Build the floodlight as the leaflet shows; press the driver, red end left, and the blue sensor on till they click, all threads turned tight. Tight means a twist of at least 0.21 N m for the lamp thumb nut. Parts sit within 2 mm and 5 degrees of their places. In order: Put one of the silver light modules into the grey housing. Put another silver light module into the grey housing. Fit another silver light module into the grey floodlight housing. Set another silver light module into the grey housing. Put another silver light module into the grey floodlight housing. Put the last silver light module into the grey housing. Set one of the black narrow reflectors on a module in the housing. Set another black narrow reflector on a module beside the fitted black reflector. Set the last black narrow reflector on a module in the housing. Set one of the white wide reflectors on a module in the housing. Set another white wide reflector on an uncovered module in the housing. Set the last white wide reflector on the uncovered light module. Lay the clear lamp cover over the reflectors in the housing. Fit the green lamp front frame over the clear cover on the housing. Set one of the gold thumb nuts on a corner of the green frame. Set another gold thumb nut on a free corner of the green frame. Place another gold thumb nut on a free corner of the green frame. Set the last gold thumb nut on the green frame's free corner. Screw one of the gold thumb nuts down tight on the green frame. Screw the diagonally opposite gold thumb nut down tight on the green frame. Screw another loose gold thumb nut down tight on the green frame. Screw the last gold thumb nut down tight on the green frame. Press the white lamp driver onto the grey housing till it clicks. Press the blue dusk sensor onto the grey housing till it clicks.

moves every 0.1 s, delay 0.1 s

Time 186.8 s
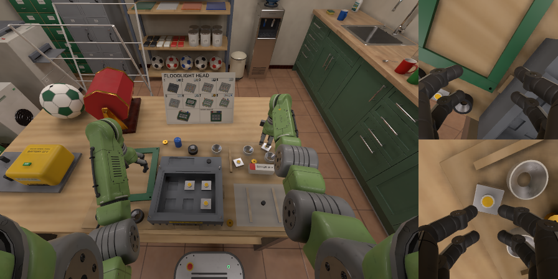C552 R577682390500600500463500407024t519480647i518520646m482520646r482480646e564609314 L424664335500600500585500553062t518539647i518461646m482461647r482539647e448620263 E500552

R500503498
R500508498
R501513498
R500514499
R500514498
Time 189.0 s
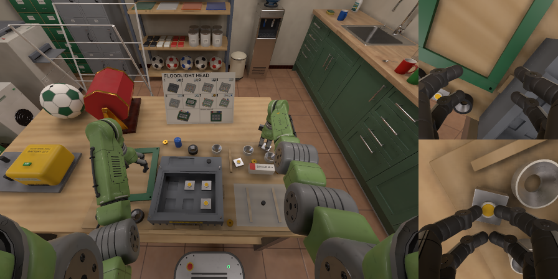C552 R577690390500600500464500407013t519486646i518515646m482508644r482492644e565608316 L424664335500600500585500553062t518539647i518461646m482461647r482539647e448620264 E500552

R490501499t500505498
R488502499
R490502499
R492500500t500502500i500497500m500498500r500501500
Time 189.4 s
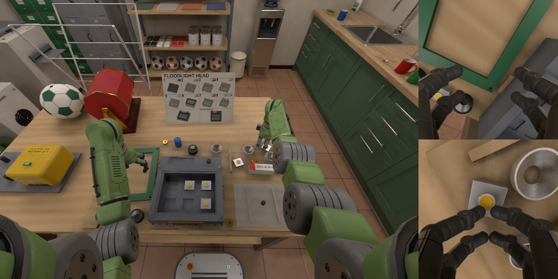C552 R574690391501600500464500407004t519490644i518510644m482508644r482492644e563608316 L424664335500600500585500553062t518539647i518461646m482461647r482539647e447620264 E500552

Rt500499501i500500501m500501501r500499501
Rt500494502i500506502m500506502r500493502
Rt500491502i500510502m500510502r500490502
Rt500491502i500510502m500509502
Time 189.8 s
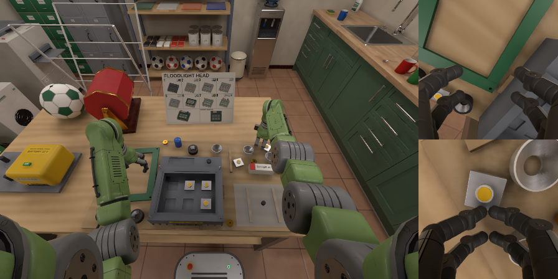C552 R572690391500600500464500407001t519492644i518508644m482508644r482492645e562608317 L424664335500600500585500553062t518539647i518461646m482461647r482539647e448620263 E500552

Rt500492502i500508502
R499499498t500493502i500508502m500504501r500497501
R500494498t500486501i500509500m500508500r500492500
R500489498t499480500i500511499m500513500r500487500
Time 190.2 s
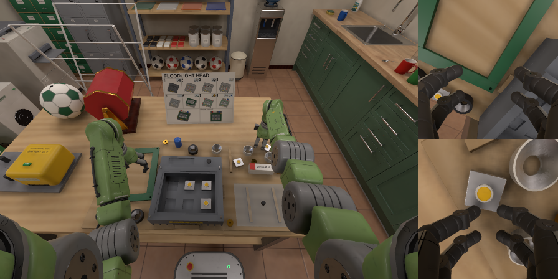C552 R572690391500600500464500407019t519483646i518519647m482518646r482483646e562608317 L424664335500600500585500553062t518539647i518461646m482461647r482539647e448620264 E500552

R501487498500502500500i500512500m500514500r500486500
R502489497500503500500t500495500r500490500
R504490496500507500500i500505500
R507491495500511500500
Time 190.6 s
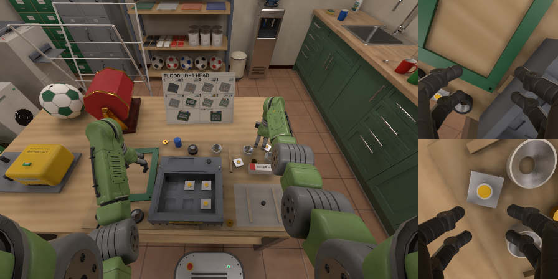C552 R572686391500600500461500408053t518464646i518532647m482532647r482468647e562609315 L424664335500600500585500553062t518539647i518461646m482461647r482539647e448620263 E500552

R508495495500513500500t500501500
R509498496500514500500
R507500495499511501500
R504501496500507500500
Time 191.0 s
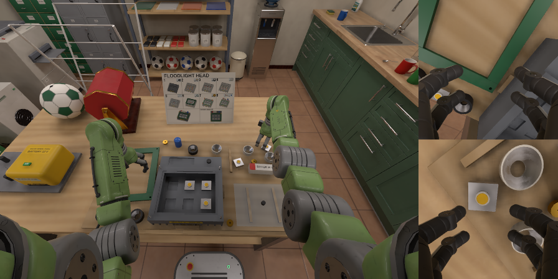C552 R575684390500600500446500416053t518465647i518534647m482534647r482466647e564610314 L424664335500600500585500553062t518539647i518461646m482461647r482539647e448620263 E500552

R502500498500503500500
hold
R500498499
hold
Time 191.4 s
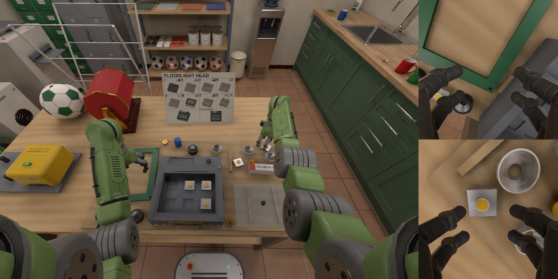C552 R577684389500600500441500420053t518466647i518534647m482534647r482466647e564610314 L424664335500600500585500553062t518539647i518461646m482461647r482539647e447620263 E500552

Rt500503500i500497500m500497500r500503500
R500498498500499500500t500509500i500492500m500492500r500508500
R500497499500498500500t500512500i500488500m500488500r500512500
R500496499500495500500t500508500i500492500m500492500r500508500
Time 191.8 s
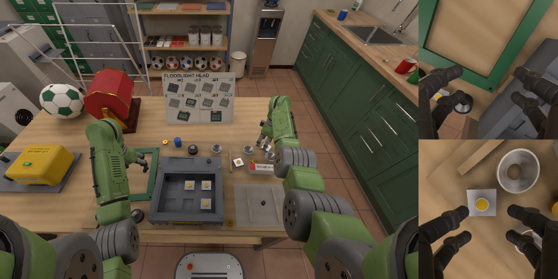C552 R576684389500600499441499419042t518472647i518530647m482529647r482471647e564610314 L424664335500600500585500553062t518539647i518461646m482461647r482539647e447620263 E500552

R500496499501492500500t500508498i500488497m500488497r500512497
R500496499501490500500t500502500i500498500m500498500r500502500
R501496499500489500500t500504499i500495499m500495499r500505499
R501495500500489500500t500512496i500484495m500484495r500516495
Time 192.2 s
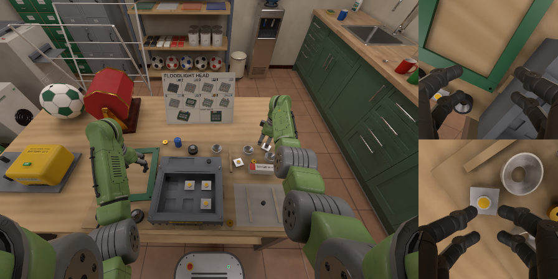C552 R576683389500600500451500413025t518480646i518520646m482520646r482480646e564610313 L424664335500600500585500553062t518539647i518461646m482461647r482539647e448620263 E500552

R501496499500491500500t500502500i500497500m500497500r500503500
R500497499500494500500t500496502i500505502m500505502r500495502
R500498499500496500500
hold
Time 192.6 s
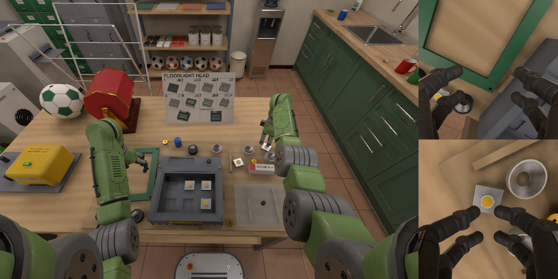C552 R577681390500600500461500408016t518483646i518515645m482514645r482486645e565609314 L424664335500600500585500553062t518539647i518461646m482461647r482539647e447620263 E500552

R500499498
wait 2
R500503498
R500508498500499499500
R500513499
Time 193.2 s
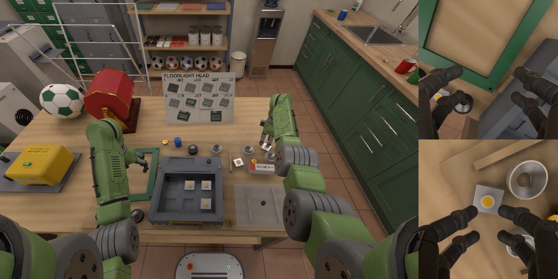C552 R577682390500600500463500407024t518480647i518520646m482520646r482480646e565609314 L424664335500600500585500553062t518539647i518461646m482461647r482539647e448620263 E500552

R500515499
R500514498
R500511498
R499506498
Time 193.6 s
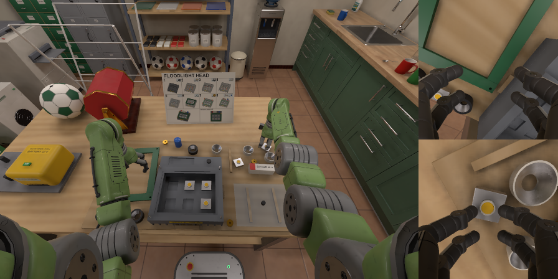C552 R577687390501600499464500407024t518480647i518520646m482520646r482480646e565609315 L424664335500600500585500553062t518539647i518461646m482461647r482539647e448620263 E500552

R500501498501500500500
hold
Rt500503500i500498500m500498500r500502500
Rt500505500i500496500m500495500r500505500
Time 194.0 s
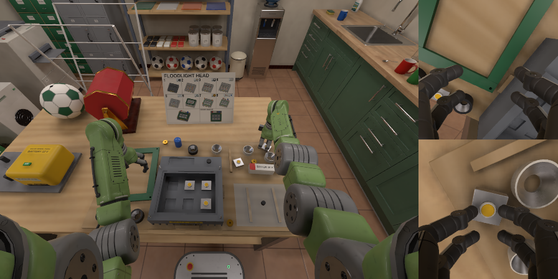C552 R577690390501600500464500407024t518480647i518520646m482520646r482480646e565609315 L424664335500600500585500553062t518539647i518461646m482461647r482539647e448620264 E500552

Rt500505500
Rt500504500i500496500m500496500r500504500
Rt500505498i500494498m500494498r500506498
Rt500506497i500492497m500493497r500507497
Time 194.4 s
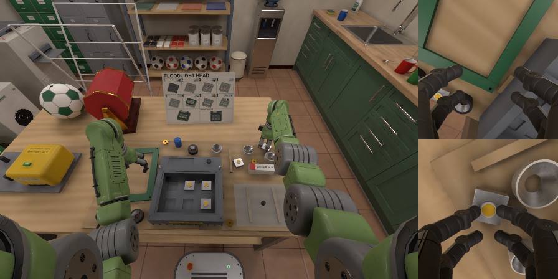C552 R577689390501600500464501407017t518484647i518517646m482515646r482485646e565609315 L424664335500600500585500553062t518539647i518461646m482461647r482539647e448620263 E500552

Rt500507497i500491497m500493497r500507497
Rt500506498
Rm500498500r500502500
hold
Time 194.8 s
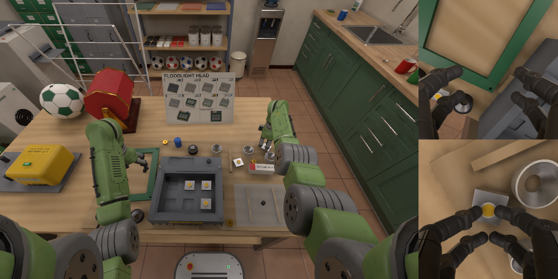C552 R577690390501600500464501407013t518486646i518515645m482508644r482493644e565609315 L424664335500600500585500553062t518539647i518461646m482461647r482539647e448620264 E500552

R499501498
R497501499
R494501499
R490501499
R489502500i500495499
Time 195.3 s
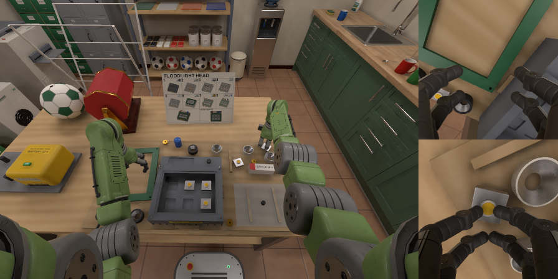C552 R576689391501600500464501407010t518488645i518514645m482508644r482492644e564609316 L424664335500600500585500553062t518539647i518461646m482461647r482539647e447620264 E500552

R490502500i500496499
R492500500t500503500i500497499m500497499r500503499
Rt500499501i500500501m500501500r500499500
R498498498t500494502i500506502m500506502r500494502
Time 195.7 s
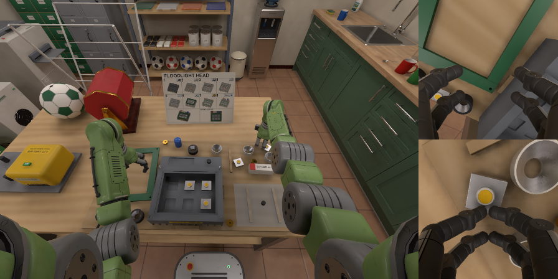C552 R572690391501600500464500407000t518492644i518508644m482507644r482493644e562608316 L424664335500600500585500553062t518539647i518461646m482461647r482539647e448620263 E500552

Rt500490503i500510503m500510503r500490503
Rt500490502m500509502r500491502
Rt500492501
Ri500504501
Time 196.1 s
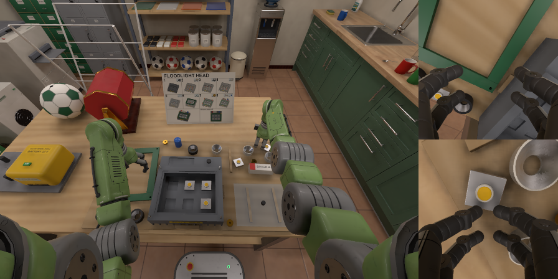C552 R572690391501600500464500407012t518486646i518514646m482514646r482486646e562608316 L424664335500600500585500553062t518539647i518461646m482461647r482539647e448620264 E500552

R500500498t500496501i500501500
R500499498t500493501i500504500m500504500r500496500
R500494498t500487501i500509500m500509500r500491500
R500489498t500483500i500514500m500514500r500486500
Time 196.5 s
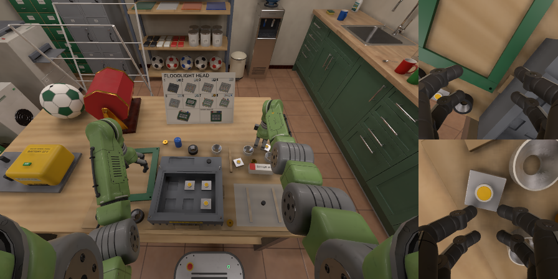C552 R572690391501600500464500407024t518479647i518519647m482518646r482482646e562609316 L424664335500600500585500553062t518539647i518461646m482461647r482539647e448620263 E500552

R501487498500501500500t500490500i500513500m500513500r500487500
R502488497500503500500t500497500i500508500
R504489496500507500500t500501500
R507491495500511500500
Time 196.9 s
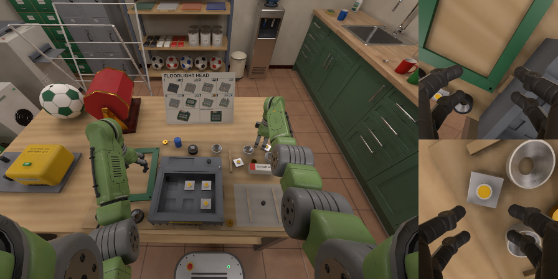C552 R572686391501600500462500408052t518465647i518533647m482533647r482467647e562610315 L424664335500600500585500553062t518539647i518461646m482461647r482539647e448620263 E500552

R508495495500513500500
R509498495500514500500
R507500496500511500500
R505500497500507500500
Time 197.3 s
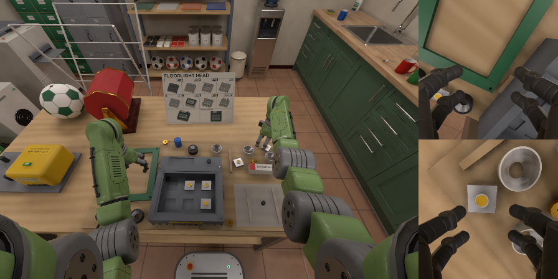C552 R576684389501600500444501417052t518466647i518534647m482534647r482466647e563611313 L424664335500600500585500553062t518539647i518461646m482461647r482539647e448620263 E500552

hold
R500500498500501500500
hold
hold
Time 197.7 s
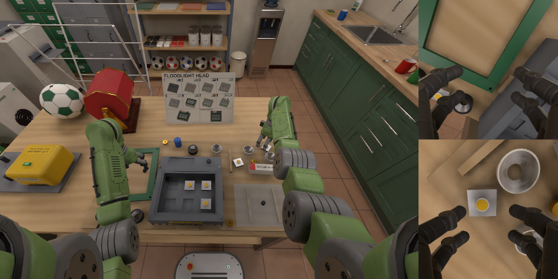C552 R576684389501600500441500420052t518466647i518534647m482534647r482466647e564611313 L424664335500600500585500553062t518539647i518461646m482461647r482539647e447620263 E500552

R500498499500499500500t500503500i500497500m500497500r500503500
R500497499500497500500t500509500i500491500m500492500r500508500
R500496499500495500500t500512500i500488500m500488500r500512500
R500496499500493500500t500505500i500496500m500495500r500505500
R501495499500490500500t500509497i500487496m500487496r500513496
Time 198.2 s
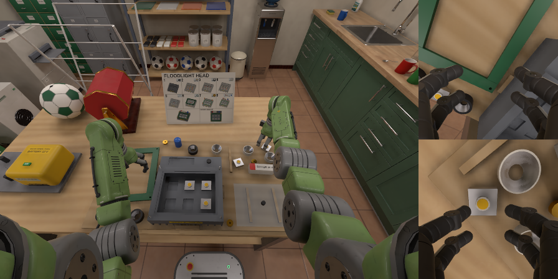C552 R576683389501600500444500417037t518474647i518526647m482527647r482473647e564611313 L424664335500600500585500553062t518539647i518461646m482461647r482539647e447620263 E500552

R501495500500489500500t500503500i500497500m500498500r500502500
R501496500500490501500t500504499i500495499m500496499r500504499
R500496500500491501500t500512496i500483494m500483495r500517495
R500497499500493500500t500501500i500499500m500499500r500501500
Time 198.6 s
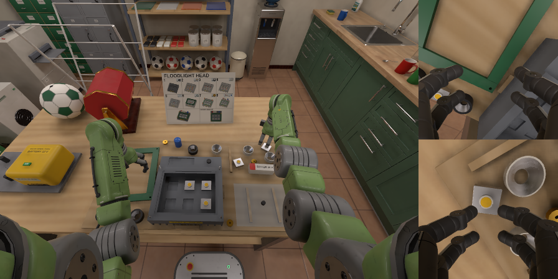C552 R577682390500600500456500410024t518480646i518519646m482520646r482480646e564609314 L424664335500600500585500553062t518539647i518461646m482461647r482539647e448620263 E500552

R500497499500496500500t500507498i500490497m500491497r500509497
R500498498500498500500t500493503i500510504m500509504r500491504
Rm500507503r500493503
hold
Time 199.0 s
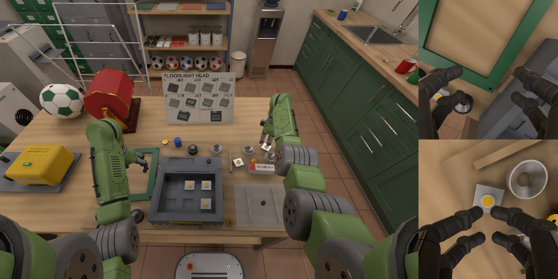C552 R577681390500600500463500407009t518486644i518511644m482512644r482488644e565609314 L424664335500600500585500553062t518539647i518461646m482461647r482539647e448620263 E500552

hold
R500504498
R500509498
R500513499
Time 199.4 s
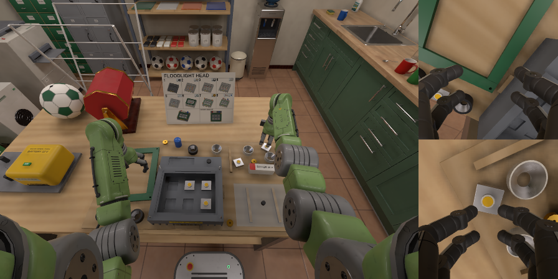C552 R577682390500600500463500407024t518480647i518520647m482520647r482480647e565609314 L424664335500600500585500553062t518539647i518461646m482461647r482539647e448620263 E500552

R500515499
R500515498
R500512498
R500506498
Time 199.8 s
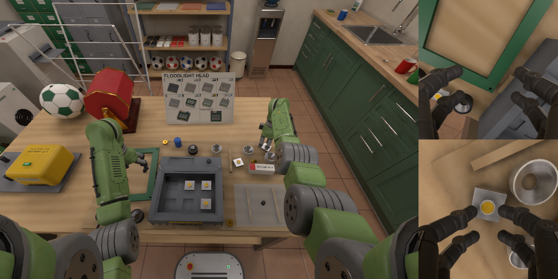C552 R577687390500600499463499407024t518480647i518520647m482520647r482480647e565609316 L424664335500600500585500553062t518539647i518461646m482461647r482539647e448620263 E500552

hold
hold
Ri500498500m500497500r500503500
Ri500496500m500495500r500505500
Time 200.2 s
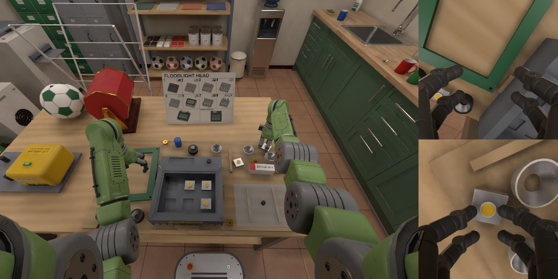C552 R577690390500600500463500407025t518479647i518520646m482520647r482480647e565608316 L424664335500600500585500553062t518539647i518461646m482461647r482539647e448620264 E500552

Rm500495500r500505500
Ri500496500m500496500r500504500
Rt500502499i500499500m500499499r500501499
Rt500507498i500492498m500492497r500508497
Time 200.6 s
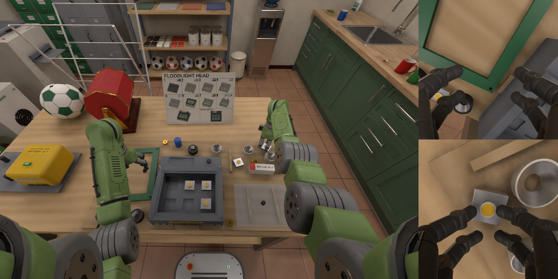C552 R577690390500600500463500407022t518479647i518517646m482514647r482486647e565608316 L424664335500600500585500553062t518539647i518461646m482461647r482539647e448620264 E500552

hold
hold
Rm500498499r500502499
Rt500505499i500493498m500498500r500502500
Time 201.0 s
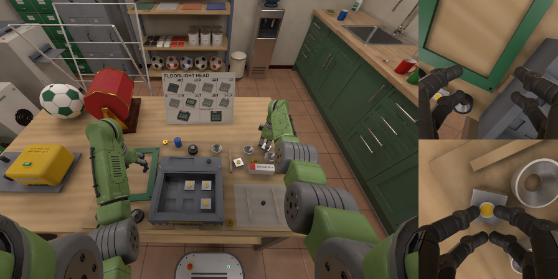C552 R577690390500600500463500407015t518483646i518514646m482507644r482493644e565608316 L424664335500600500585500553062t518539647i518461646m482461647r482539647e448620264 E500552

hold
R497501499
R494501499m500498499
R490501500
R489501500
R490501500t500504499m500497499r500503499
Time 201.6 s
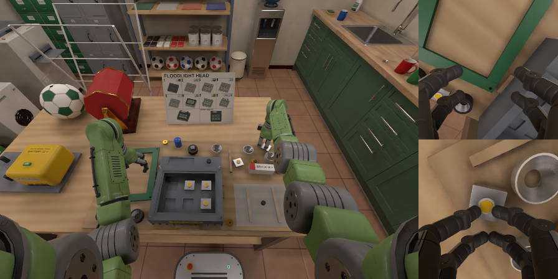C552 R575690391500600500463500407010t519485646i518511645m482507644r482493644e564608317 L424664335500600500585500553062t518539647i518461646m482461647r482539647e447620264 E500552

R492500499i500497499
Rt500499500i500501500m500501500r500499500
R498499497t500495502i500507502m500507502r500493502
Rt500493502i500510503m500511502r500490502
